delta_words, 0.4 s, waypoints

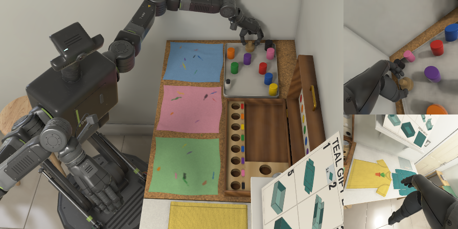R -273 1071 629, 0 100 0, 77 0 -64, 96, tips 15 -12 123, 21 106 124, 4 106 125, -13 107 122, -28 104 102. L 243 1388 1555, 0 100 0, -100 0 1, 38, tips 15 -20 124, 24 -73 125, 6 -73 126, -10 -40 66, -22 -39 60. Base. Camera 1433, -6 77 64, 100 8 0

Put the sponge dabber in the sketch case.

R right 0 tipaway 0 L right 0 close 17t500492500i500509500m500511500r500500500l500500500 B500500500
